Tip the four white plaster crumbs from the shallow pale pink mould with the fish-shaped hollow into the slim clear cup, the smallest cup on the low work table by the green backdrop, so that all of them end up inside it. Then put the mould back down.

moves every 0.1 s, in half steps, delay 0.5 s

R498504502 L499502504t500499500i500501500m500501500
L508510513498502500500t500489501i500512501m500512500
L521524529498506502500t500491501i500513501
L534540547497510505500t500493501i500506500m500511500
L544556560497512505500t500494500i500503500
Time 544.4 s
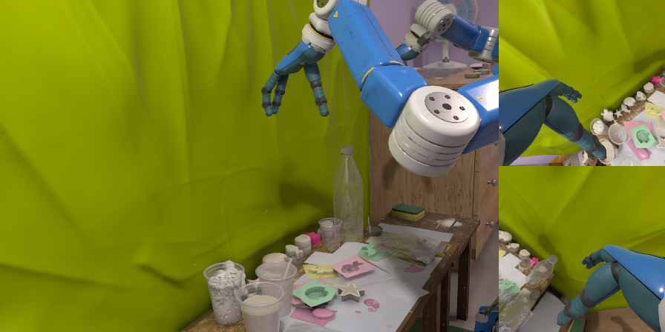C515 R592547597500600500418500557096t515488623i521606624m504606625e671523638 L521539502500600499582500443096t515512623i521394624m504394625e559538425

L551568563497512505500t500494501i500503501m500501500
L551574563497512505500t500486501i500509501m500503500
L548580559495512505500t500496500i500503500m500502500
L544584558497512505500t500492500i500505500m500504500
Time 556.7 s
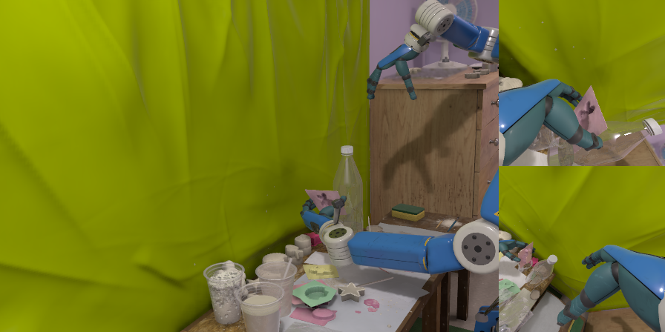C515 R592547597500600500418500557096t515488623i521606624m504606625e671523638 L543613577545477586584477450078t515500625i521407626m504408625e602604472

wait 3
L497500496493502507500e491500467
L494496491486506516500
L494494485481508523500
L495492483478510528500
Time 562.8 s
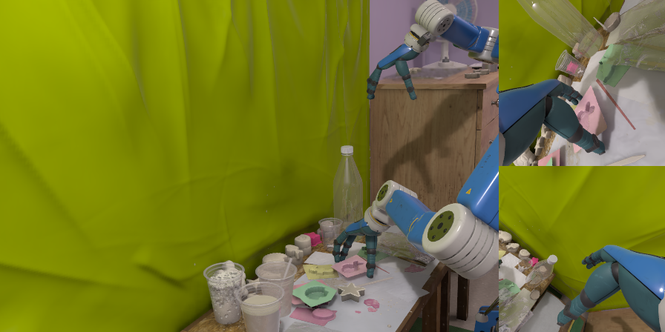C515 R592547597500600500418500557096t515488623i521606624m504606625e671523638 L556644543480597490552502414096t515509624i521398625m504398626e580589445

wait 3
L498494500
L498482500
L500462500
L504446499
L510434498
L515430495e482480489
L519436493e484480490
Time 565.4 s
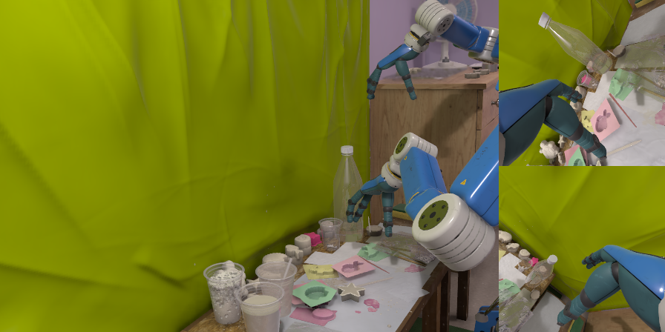C515 R592547597500600500418500557096t515488623i521606624m504606625e671523638 L565617540480597490552502414096t515512623i521395624m504394625e575584443

hold
hold
hold
hold
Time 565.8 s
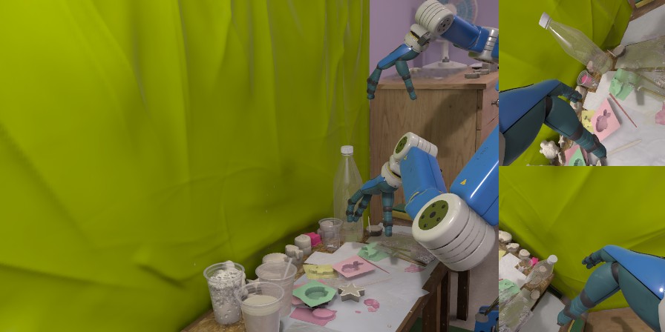C515 R592547597500600500418500557096t515488623i521606624m504606625e671523638 L565617540480597490552502414096t515512623i521395624m504394625e575584443

done
